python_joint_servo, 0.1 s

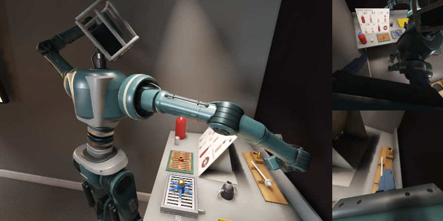R joints 81 92 -122 49 7 55 -138, 379 -707 158, 80 23 -56, 52 -73 45, 0. L joints 17 122 28 100 -7 97 -49, 239 242 617, 1 -67 -74, -100 1 -2, 110. Torso joints 501. Base. Camera -394 -625 573, 79 52 -31, 56 -83 4
right.servo_j([1.420, 1.598, -2.136, 0.863, 0.115, 0.968, -2.403])
right.gripper.move(0.000)
left.servo_j([0.297, 2.136, 0.495, 1.750, -0.117, 1.701, -0.864])
left.gripper.move(0.110)
torso.move(0.501)
base.move(0.000, 0.000, 0.000)

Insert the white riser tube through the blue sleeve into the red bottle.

right.servo_j([1.419, 1.596, -2.136, 0.860, 0.117, 0.970, -2.403])
